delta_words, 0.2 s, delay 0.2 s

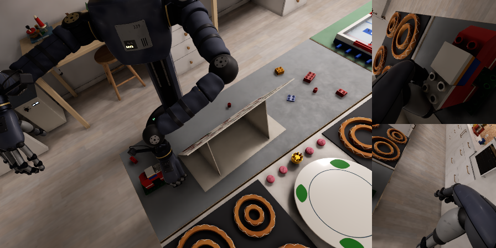R -504 461 264, 0 100 0, 29 0 -96, 96, tips 15 -12 123, 21 106 124, 4 106 125, -13 107 122, -28 104 102. L -168 773 269, 18 97 17, -18 -13 97, 15, tips 15 -25 124, 15 -67 125, 7 -44 70, -10 -40 61, -21 -39 56. Base. Camera 796, -15 83 54, 98 17 0

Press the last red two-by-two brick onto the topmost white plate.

R right 0 L up 3 away 1 close 15t500491498i501509498m500500496r500500497l500500497 B500500500
